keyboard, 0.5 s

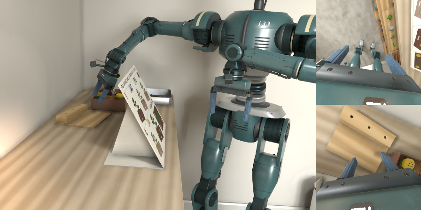R -256 359 1394, -41 91 -2, -47 -20 86, 70. L 258 298 1021, 0 100 0, -81 0 59, 110. Base. Camera 1317, 1 26 96, 100 -5 0

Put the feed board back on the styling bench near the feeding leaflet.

R> a44 f5 s13 i1 q19 l7
